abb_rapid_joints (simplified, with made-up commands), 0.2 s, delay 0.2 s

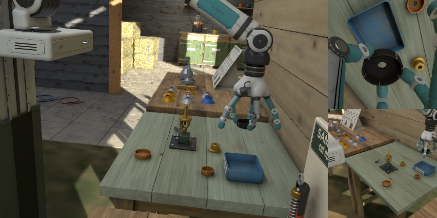R joints 2 68 53 0 59 -110, 769 -22 172, -1 0 -100, -31 95 0, 52, tips 0 -33 146, 89 -29 145, 20 28 146, -21 28 146, -89 -29 145. Torso joints 860. Base. Camera 669 -966 483, -16 94 -30, 98 19 6
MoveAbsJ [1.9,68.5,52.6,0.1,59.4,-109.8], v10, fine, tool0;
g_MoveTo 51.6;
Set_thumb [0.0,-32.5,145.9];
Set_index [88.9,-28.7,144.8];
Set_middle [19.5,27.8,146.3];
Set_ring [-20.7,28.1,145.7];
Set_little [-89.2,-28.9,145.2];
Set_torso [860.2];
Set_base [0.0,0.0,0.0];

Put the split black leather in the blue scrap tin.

MoveAbsJ [2.3,77.4,44.7,0.0,57.9,-110.2], v200, fine, tool0;
g_MoveTo 37.1;
Set_thumb [0.0,-25.3,143.1];
Set_index [89.0,-28.6,144.7];
Set_middle [15.1,21.9,144.1];
Set_ring [-16.5,22.7,143.6];
Set_little [-89.7,-29.3,144.8];
Set_base [0.0,0.1,0.0];
